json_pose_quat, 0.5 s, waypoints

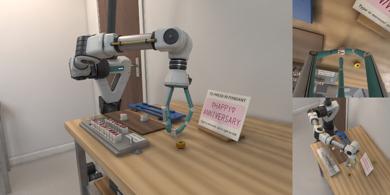R 778 -76 27, 5 -17 -98, 97 -21 9, 26, tips 0 -19 200, 17 10 200, -17 9 199. Camera 1302 -502 268, -84 52 -19, 53 85 -4
{"arm": {"position": [0.778, -0.076, 0.027], "rotation": [0.084, 0.778, 0.621, -0.032], "gripper": 0.026, "thumb": [0.000, -0.019, 0.200], "index": [0.017, 0.010, 0.200], "middle": [-0.017, 0.009, 0.199]}}

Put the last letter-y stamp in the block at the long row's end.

{"arm": {"position": [0.751, -0.095, 0.080], "rotation": [0.072, 0.829, 0.554, -0.020], "gripper": 0.024, "thumb": [0.000, -0.018, 0.199], "index": [0.015, 0.009, 0.199], "middle": [-0.016, 0.009, 0.199]}}
